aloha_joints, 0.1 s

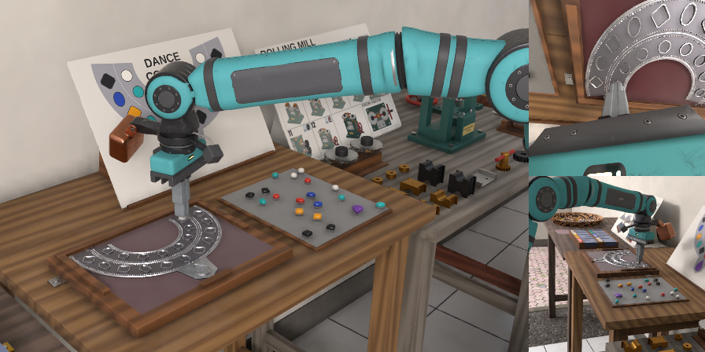R joints -15 25 76 0 78 15, 877 215 866, 0 0 -100, 0 100 0, 0. Camera 255 1126 1450, 40 -81 -43, -89 -45 1
[-0.258, 0.442, 1.328, -0.002, 1.370, 0.258, 0.00]

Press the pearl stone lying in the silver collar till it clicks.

[-0.241, 0.417, 1.329, -0.003, 1.389, 0.242, 0.21]
